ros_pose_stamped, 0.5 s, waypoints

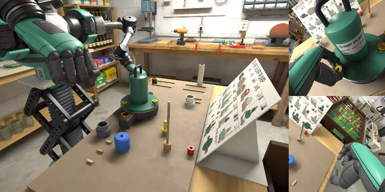R 535 -359 1124, 0 1 -100, 100 7 0, 14, tips 18 26 107, 17 68 108, 7 43 74, -10 41 66, -22 39 60. L 435 113 913, 8 -14 -99, -100 1 -8, 15, tips 16 -31 124, 24 -61 125, 6 -61 125, -10 -41 58, -22 -41 53. Base. Camera 793 -582 1254, -38 82 -43, 91 41 -3
right_pose: {position: {x: 0.5350, y: -0.3593, z: 1.1242}, orientation: {x: -0.681, y: -0.732, z: -0.002, w: 0.004}}
right_gripper: {position: 0.0140}
right_thumb: {thumb_x: 0.0176, thumb_y: 0.0264, thumb_z: 0.1066}
right_index: {index_x: 0.0175, index_y: 0.0677, index_z: 0.1079}
right_middle: {middle_x: 0.0065, middle_y: 0.0433, middle_z: 0.0745}
right_ring: {ring_x: -0.0100, ring_y: 0.0406, ring_z: 0.0660}
right_little: {little_x: -0.0217, little_y: 0.0387, little_z: 0.0597}
left_pose: {position: {x: 0.4349, y: 0.1132, z: 0.9133}, orientation: {x: 0.698, y: -0.711, z: 0.078, w: 0.023}}
left_gripper: {position: 0.0149}
left_thumb: {thumb_x: 0.0159, thumb_y: -0.0309, thumb_z: 0.1240}
left_index: {index_x: 0.0242, index_y: -0.0605, index_z: 0.1253}
left_middle: {middle_x: 0.0059, middle_y: -0.0611, middle_z: 0.1245}
left_ring: {ring_x: -0.0098, ring_y: -0.0412, ring_z: 0.0580}
left_little: {little_x: -0.0216, little_y: -0.0410, little_z: 0.0526}
base: {forward: 0.0000, left: 0.0000, turn_left: 0.000}

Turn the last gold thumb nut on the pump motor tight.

right_pose: {position: {x: 0.5353, y: -0.3595, z: 1.1243}, orientation: {x: -0.681, y: -0.732, z: -0.002, w: 0.003}}
right_gripper: {position: 0.0143}
right_thumb: {thumb_x: 0.0176, thumb_y: 0.0265, thumb_z: 0.1066}
right_index: {index_x: 0.0176, index_y: 0.0675, index_z: 0.1079}
right_middle: {middle_x: 0.0065, middle_y: 0.0433, middle_z: 0.0737}
right_ring: {ring_x: -0.0100, ring_y: 0.0404, ring_z: 0.0655}
right_little: {little_x: -0.0215, little_y: 0.0386, little_z: 0.0597}
left_pose: {position: {x: 0.4358, y: 0.1131, z: 0.9151}, orientation: {x: 0.621, y: -0.779, z: 0.081, w: 0.030}}
left_gripper: {position: 0.0002}
left_thumb: {thumb_x: 0.0161, thumb_y: -0.0416, thumb_z: 0.1211}
left_index: {index_x: 0.0232, index_y: -0.0549, index_z: 0.1233}
left_middle: {middle_x: 0.0059, middle_y: -0.0571, middle_z: 0.1231}
left_ring: {ring_x: -0.0098, ring_y: -0.0423, ring_z: 0.0561}
left_little: {little_x: -0.0215, little_y: -0.0416, little_z: 0.0512}
base: {forward: 0.0001, left: -0.0001, turn_left: 0.000}
